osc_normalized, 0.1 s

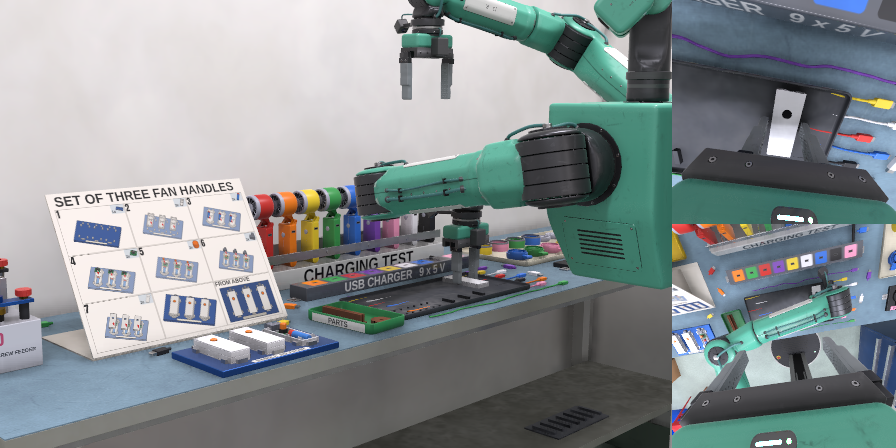R 536 34 1236, 0 0 -100, 0 -100 0, 110. L 553 -126 821, 0 0 -100, 0 -100 0, 46. Base. Camera -766 1495 1255, 73 -67 -15, -68 -73 0

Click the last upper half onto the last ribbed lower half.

[0.000, 0.000, 0.000, 0.000, 0.000, 0.000, -1.00, -0.001, -0.001, -0.003, 0.000, 0.000, 0.000, 0.16, 0.000, 0.000, 0.000]
